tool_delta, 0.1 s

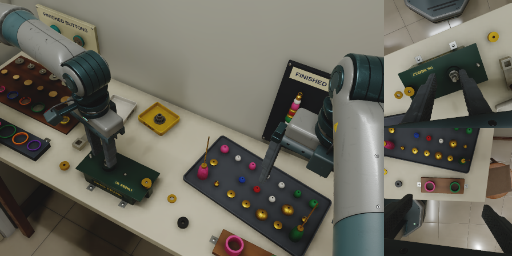R 229 529 313, 0 100 0, 83 0 -55, 128. L -164 704 506, 1 100 0, -76 1 65, 42. Camera 822, 5 76 65, 100 -7 0

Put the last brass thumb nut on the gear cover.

R500500500500500500500 L530568516499501431500
